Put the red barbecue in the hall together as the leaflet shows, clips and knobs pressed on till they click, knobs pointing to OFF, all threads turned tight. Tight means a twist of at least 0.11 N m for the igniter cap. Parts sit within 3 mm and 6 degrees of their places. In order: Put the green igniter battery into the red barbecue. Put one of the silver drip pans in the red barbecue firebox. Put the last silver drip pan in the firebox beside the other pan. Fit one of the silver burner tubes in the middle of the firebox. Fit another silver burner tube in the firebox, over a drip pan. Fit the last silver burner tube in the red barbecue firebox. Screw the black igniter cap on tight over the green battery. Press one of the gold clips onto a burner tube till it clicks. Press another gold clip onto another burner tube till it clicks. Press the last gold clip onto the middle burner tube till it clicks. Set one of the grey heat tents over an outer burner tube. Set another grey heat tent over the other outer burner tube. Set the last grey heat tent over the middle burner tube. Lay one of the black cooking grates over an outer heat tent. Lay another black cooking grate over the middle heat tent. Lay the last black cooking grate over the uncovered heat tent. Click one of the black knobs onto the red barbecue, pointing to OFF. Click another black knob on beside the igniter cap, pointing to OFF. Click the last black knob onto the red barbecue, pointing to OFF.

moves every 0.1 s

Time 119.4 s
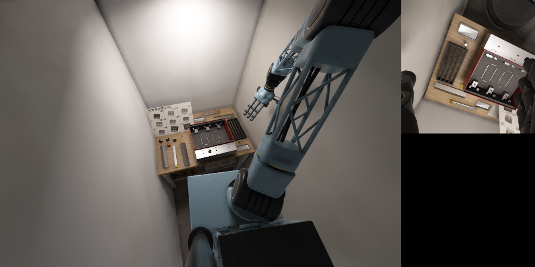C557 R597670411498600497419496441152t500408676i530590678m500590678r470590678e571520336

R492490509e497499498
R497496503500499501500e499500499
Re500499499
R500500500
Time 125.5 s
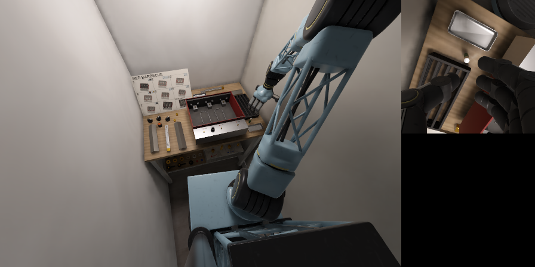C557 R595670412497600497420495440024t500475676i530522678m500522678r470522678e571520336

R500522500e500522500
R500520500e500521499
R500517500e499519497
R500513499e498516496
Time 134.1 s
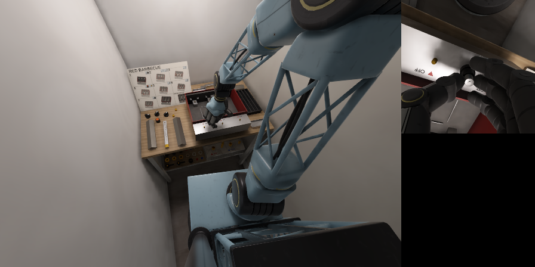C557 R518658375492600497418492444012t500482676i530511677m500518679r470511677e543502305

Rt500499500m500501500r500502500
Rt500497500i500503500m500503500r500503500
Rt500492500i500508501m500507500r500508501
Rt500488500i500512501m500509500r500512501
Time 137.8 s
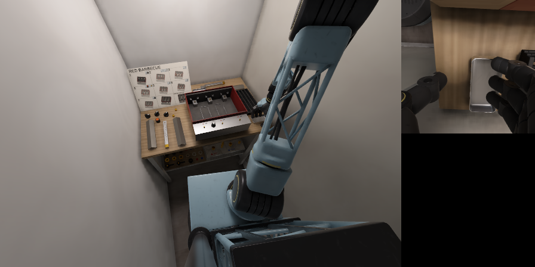C558 R602682397500600500477500597063t500456676i530542678m500542678r470542678e563520340

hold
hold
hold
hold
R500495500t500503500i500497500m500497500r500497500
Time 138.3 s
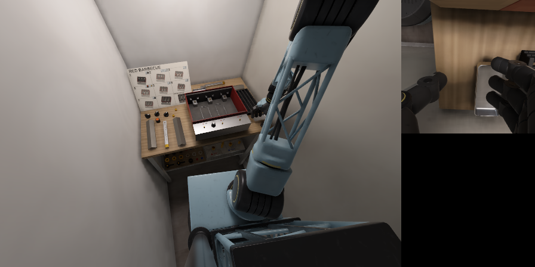C557 R602682397500600500476500597063t500456676i530542678m500542678r470542678e563520339

R500489501t500507500i500493500m500493500r500493500
R504483503501500500500t500510500i500490500m500490500r500490500
R509482507502499501500t500512500i500489500m500489500r500489500
R514488511503499501500t500512500i500489500m500489500r500488500
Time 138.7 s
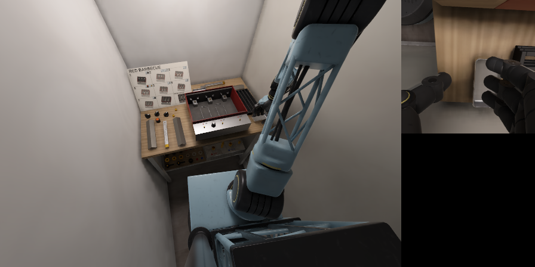C557 R604676399500600501476499597045t500464676i530533678m500533678r470533678e563518336

R516496513503499501500t500512500i500489500m500489500r500488500
R516507513503499501500t500512500i500488500m500488500r500488500
R515514512503499501500t500503499i500498499m500498499r500498499
R510518507t500511496i500494498m500494498r500494498
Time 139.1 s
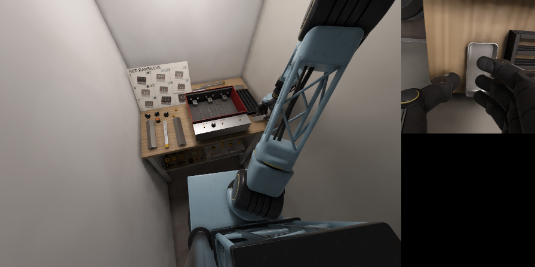C557 R610678404499600505474495597021t500476676i530521678m500521678r470520678e569521338

R504515504502500500500t500502500i500498500m500498500r500497500
R500508501t500503501i500497501m500497501
Rt500501502i500498501m500498501
R500500500t500508498i500496499m500496499r500496499
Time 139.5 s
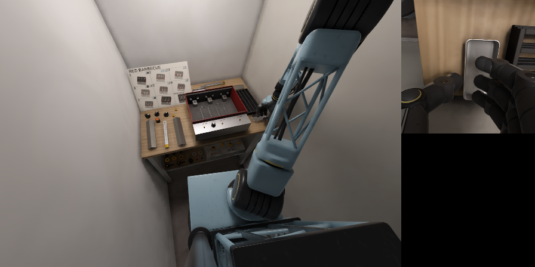C557 R611682405498600507475493596015t500480676i530518678m500518678r470518678e571523340

Rt500501500i500499500m500499500r500499500
Rm500499500
hold
R500503500
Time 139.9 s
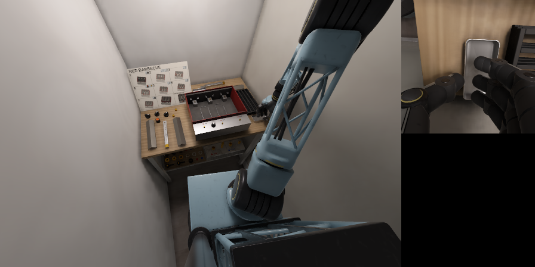C557 R611682405499600507474493596012t500482675i530517678m500517678r470516678e571523340

R501509500
R501514499
R501515499
R500513500500499500500
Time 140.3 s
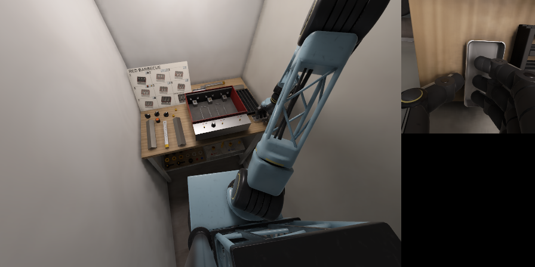C558 R611687405499600507474493596012t500481676i530517678m500517678r470516678e573525343

R500510500
R500507500500500500500
hold
hold
Rt500503500i500497500m500497500r500497500
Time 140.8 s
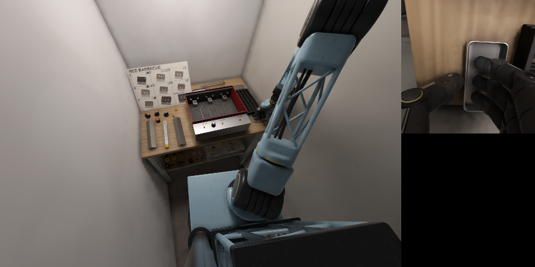C557 R611689405498600507474493596012t500481676i530517678m500516678r470516678e574527344

Rt500504500i500496500m500496500r500496500
Rt500504500i500496500m500496500r500496500
Rt500499500i500495500m500496500r500495500
Rt500499500i500496500m500496500r500496500
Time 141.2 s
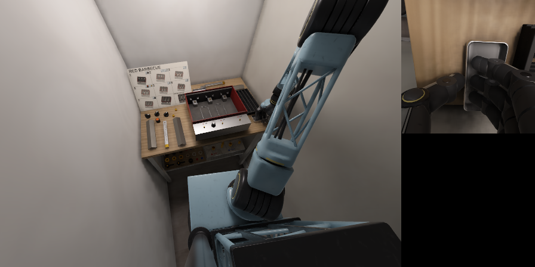C557 R611689405498600507474493596005t500483676i530512678m500512678r470512678e574527344

Ri500496500m500496500r500495500
Ri500495500m500496500r500496500
Rt500504498i500499499m500499499r500499499
Rt500514494i500495497m500495497r500495497
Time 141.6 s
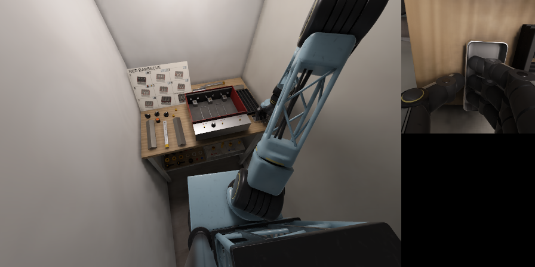C557 R611689405498600507474493596001t500484675i530509677m500508677r470508677e574527344

Rt500522490i500491496m500491496r500491496
R499496500t500523489i500490496m500490496r500490496
R499487500i500490496m500490496r500490496
R498473500500498500500i500489495m500489495r500489495
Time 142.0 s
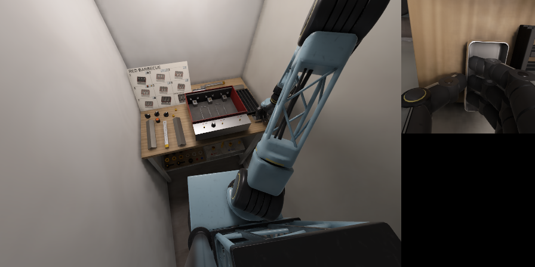C558 R611686405498600507474493596000t500487674i530508677m500508677r470507677e573526343

R497459501500495500500
R492447503500492500500
R485441506499489500500
R474441509499483499500
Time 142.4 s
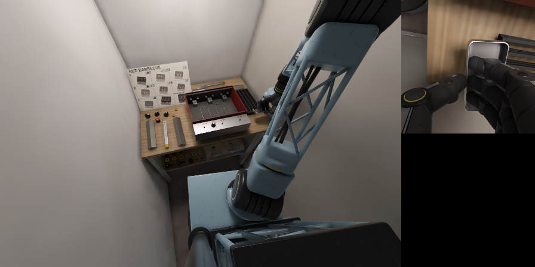C557 R607664406498600507461493592000t500487674i530508677m500508677r470507677e567516332

R463447513499477499500
R452459516498470500500e479487482
R444471519498464500500
R439483521499459500500
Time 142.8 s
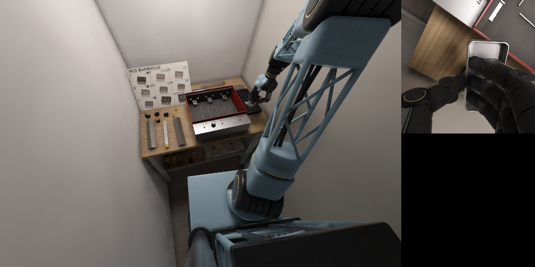C558 R586649413497600504425495566000t500487674i530508677m500508677r470507677e559510323

R437492521499457501500
R436501521499457501500
R437510521499458501500
R440521520500463501500
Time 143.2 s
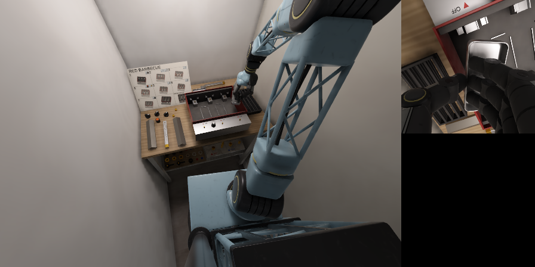C557 R560650421496600500401496511000t500487674i530508677m500508677r470507677e555512327

R446533517500469502500
R458544514501476502500
R471551510501483502500
R483549505501490501500
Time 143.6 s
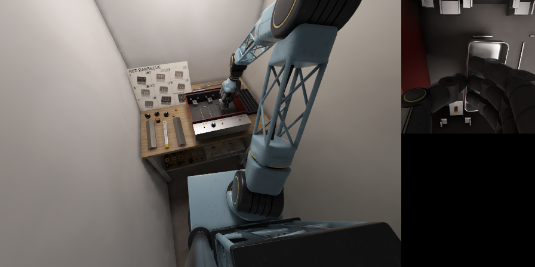C557 R544668427494600498402494479000t500487674i530508677m500508677r470507677e554520341

R492539502501494501500
R498524500
R501510499
hold
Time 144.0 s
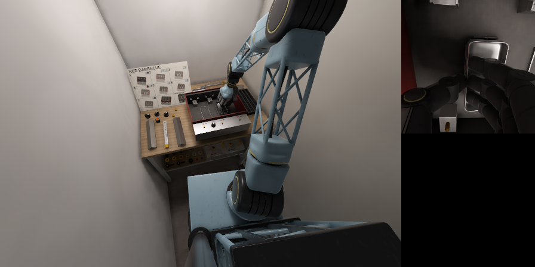C558 R543677427494600499403493476000t500487674i530508677m500508677r470507677e555525348

R500500500500500500500
hold
hold
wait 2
R499501499500500502500
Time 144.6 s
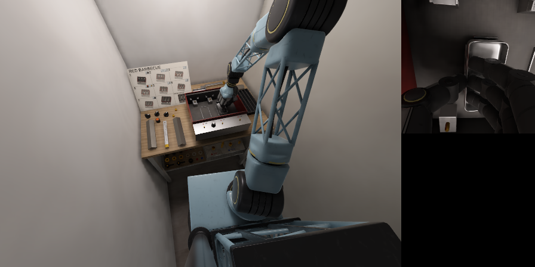C557 R543677427494600499403494476000t500487674i530508677m500508677r470507677e555525348

R498502499499500504500
R500503499
R500505500
R499506500
